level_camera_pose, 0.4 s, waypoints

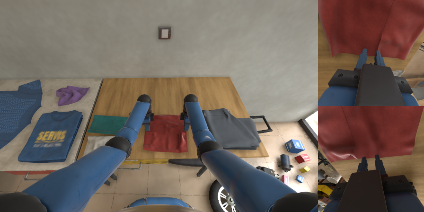R 179 820 473, 1 98 -17, 7 17 98, 26. L -74 820 470, 3 98 -18, -1 -18 -98, 26. Base. Head 0 52. Camera 1650, 0 78 62, 100 0 0
R545705368501598483507517598026 L482705368503598482499482402026 B500500500 E500500

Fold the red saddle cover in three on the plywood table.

R545701376500600493505507600030 L483700375502600492498492400032 E499500
